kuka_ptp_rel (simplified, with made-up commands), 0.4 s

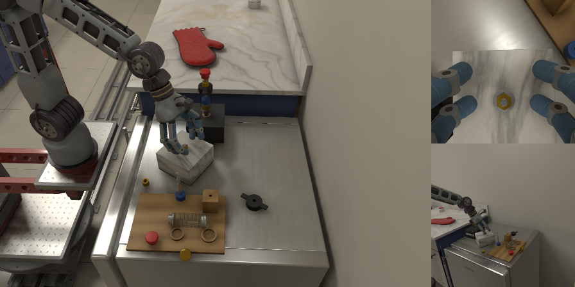R joints 15 -3 122 -14 35 117, 770 -156 104, 38 -24 -89, -53 -85 0, 54, tips 18 -35 147, 18 35 147, -18 35 146, -18 -35 146. Torso joints 222. Base. Camera 872 -805 746, -3 71 -70, 100 4 0

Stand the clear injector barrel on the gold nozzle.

PTP_REL {A1 0.61, A2 -4.29, A3 -5.29, A4 1.59, A5 5.57, A6 -5.40}
GRIP(53.6)
SET_thumb({thumb_x 0.0, thumb_y 1.1, thumb_z 0.0})
SET_index({index_x 0.0, index_y -1.2, index_z 0.1})
